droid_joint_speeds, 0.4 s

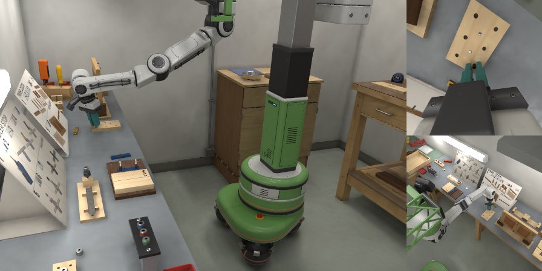R joints -21 58 48 35 -50 -94 135, 923 -16 38, -20 -17 -97, -65 76 0, 12. Torso joints 503. Base. Camera 1001 1582 622, -33 -86 -38, -94 35 4

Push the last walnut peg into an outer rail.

[0.00, 0.00, 0.00, 0.00, 0.00, 0.00, 0.00, 1.00, 0.000, 0.000, 0.000, 0.000]
